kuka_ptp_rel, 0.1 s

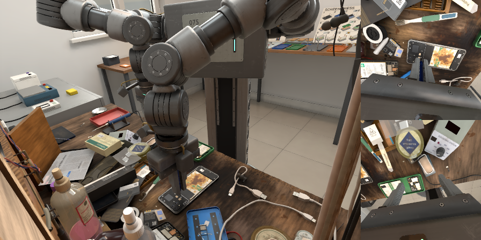R joints 108 19 -108 135 -70 4 48, 371 -140 92, 0 0 -100, -41 -91 0, 88. L joints 106 -5 -128 74 -55 25 -124, 578 26 45, 0 0 -100, -89 45 -1, 8. Torso joints 623. Base. Camera 912 215 425, -80 -39 -47, -38 92 -11

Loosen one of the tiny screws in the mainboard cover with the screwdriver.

R: PTP_REL {A1 -0.01, A2 -0.02, A3 -0.01, A4 -0.05, A5 0.00, A6 0.02, A7 -0.03}
L: PTP_REL {A1 -0.06, A2 -0.08, A3 -0.30, A4 -0.06, A5 0.35, A6 0.04, A7 -1.23}
L: GRIP(0.2)
